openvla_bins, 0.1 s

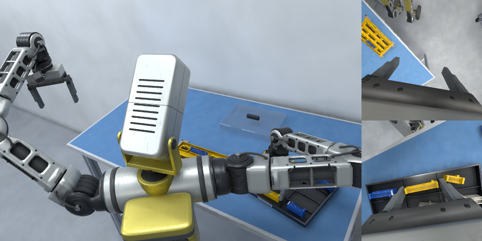R 314 246 1118, -9 92 37, -68 -33 65, 86. L -412 -64 1062, 17 80 57, -99 15 8, 110. Base. Camera 927, -17 -80 -57

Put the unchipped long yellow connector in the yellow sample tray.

128 128 128 128 128 128 107 128 128 128 128 128 128 255 128 128 128
